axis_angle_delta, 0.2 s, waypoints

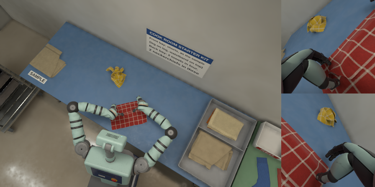R 630 -62 38, 0 0 -100, 87 49 0, 46, tips 12 10 105, 18 69 105, 3 69 105. L 511 119 18, -9 -5 -99, -89 -45 10, 41, tips 13 -12 104, 18 -64 105, 3 -67 105. Base. Camera 136 -251 1707, 32 11 -94, 27 -96 -2

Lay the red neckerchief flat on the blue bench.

right position: 0.2 0.3 -0.1; rotation: -0.51 0.86 -0.02 0.9; thumb: -0.1 0.0 0.0; index: 0.0 0.0 0.0; middle: 0.0 0.0 0.0
left position: 0.0 -0.1 1.0; rotation: 0.73 -0.54 0.42 1.2; gripper: 4.2; thumb: 0.0 0.0 0.0; index: 0.0 -0.2 0.0; middle: 0.0 0.0 0.0
base: 0.0 0.0 0.0
